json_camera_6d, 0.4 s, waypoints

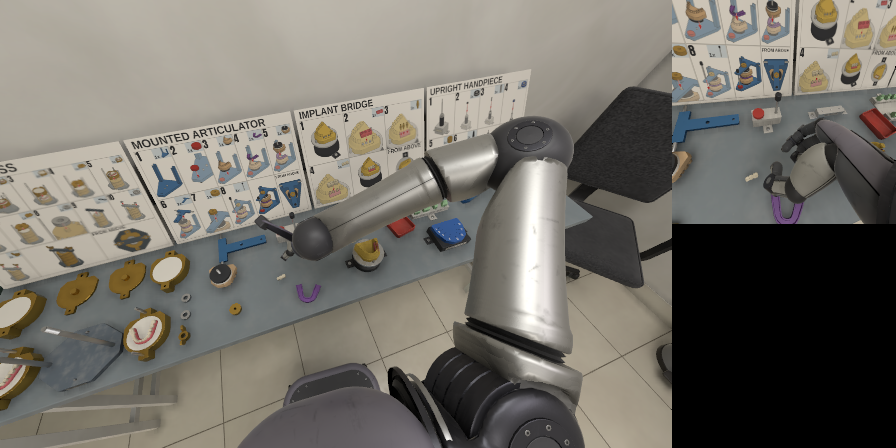R -111 64 562, -57 56 60, 35 -50 79, 9, tips 15 24 91, 15 55 92, 6 37 62, -8 34 56. Base. Head -14 54. Camera 616, 0 -59 -81
{"arm": {"position": [-0.111, 0.064, 0.562], "rotation": [-0.743, -0.663, -0.093, 0.349, -0.502, 0.791], "gripper": 0.009, "thumb": [0.015, 0.024, 0.091], "index": [0.015, 0.055, 0.092], "middle": [0.006, 0.037, 0.062], "ring": [-0.008, 0.034, 0.056]}, "base": [0.000, 0.000, 0.000], "head": [-0.242, 0.942]}

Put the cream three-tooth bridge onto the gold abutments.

{"arm": {"position": [-0.130, 0.089, 0.584], "rotation": [-0.960, -0.134, -0.246, -0.066, -0.745, 0.664], "gripper": 0.009, "thumb": [0.014, 0.024, 0.091], "index": [0.015, 0.056, 0.092], "middle": [0.006, 0.037, 0.062], "ring": [-0.008, 0.034, 0.055]}, "base": [0.000, 0.000, 0.000], "head": [-0.241, 0.941]}
